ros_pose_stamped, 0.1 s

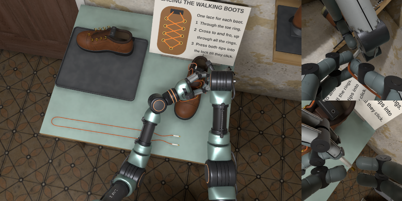R 749 -45 992, 47 -4 -88, 70 -60 40, 11, tips 0 -15 129, 12 13 131, -12 13 131. L 746 -7 988, 68 -72 12, -45 -54 -71, 0, tips 0 5 145, 12 -6 147, -12 -3 145. Base. Camera 147 57 2144, 35 11 -93, 31 -95 1
right_pose: {position: {x: 0.7490, y: -0.0454, z: 0.9915}, orientation: {x: 0.869, y: 0.431, z: 0.206, w: 0.126}}
right_gripper: {position: 0.0110}
right_thumb: {thumb_x: 0.0000, thumb_y: -0.0149, thumb_z: 0.1292}
right_index: {index_x: 0.0115, index_y: 0.0133, index_z: 0.1306}
right_middle: {middle_x: -0.0115, middle_y: 0.0130, middle_z: 0.1306}
left_pose: {position: {x: 0.7455, y: -0.0070, z: 0.9878}, orientation: {x: 0.459, y: -0.477, z: 0.749, w: 0.008}}
left_gripper: {position: 0.0000}
left_thumb: {thumb_x: 0.0000, thumb_y: 0.0054, thumb_z: 0.1452}
left_index: {index_x: 0.0115, index_y: -0.0064, index_z: 0.1471}
left_middle: {middle_x: -0.0115, middle_y: -0.0031, middle_z: 0.1453}
base: {forward: 0.0000, left: 0.0000, turn_left: 0.000}

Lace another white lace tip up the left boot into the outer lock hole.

right_pose: {position: {x: 0.7487, y: -0.0460, z: 0.9920}, orientation: {x: 0.869, y: 0.431, z: 0.206, w: 0.126}}
right_gripper: {position: 0.0112}
right_thumb: {thumb_x: 0.0000, thumb_y: -0.0146, thumb_z: 0.1293}
right_index: {index_x: 0.0115, index_y: 0.0135, index_z: 0.1306}
right_middle: {middle_x: -0.0115, middle_y: 0.0141, middle_z: 0.1307}
left_pose: {position: {x: 0.7457, y: -0.0070, z: 0.9882}, orientation: {x: 0.459, y: -0.477, z: 0.750, w: 0.008}}
left_thumb: {thumb_x: 0.0000, thumb_y: 0.0023, thumb_z: 0.1442}
left_index: {index_x: 0.0115, index_y: -0.0009, index_z: 0.1451}
left_middle: {middle_x: -0.0115, middle_y: -0.0031, middle_z: 0.1463}
base: {forward: 0.0000, left: 0.0002, turn_left: 0.000}
